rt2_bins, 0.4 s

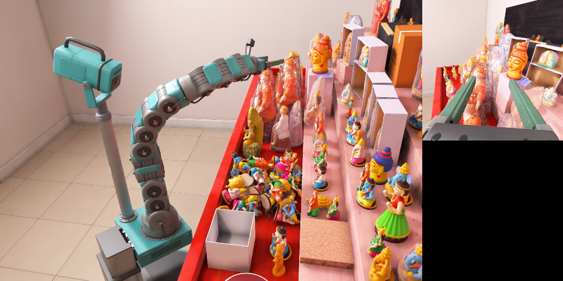R 602 -92 385, 95 26 -15, 27 -96 0, 66. Camera -332 -1190 851, 43 76 -50, 85 -53 -7

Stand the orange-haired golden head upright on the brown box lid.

0 201 103 148 135 102 95 45
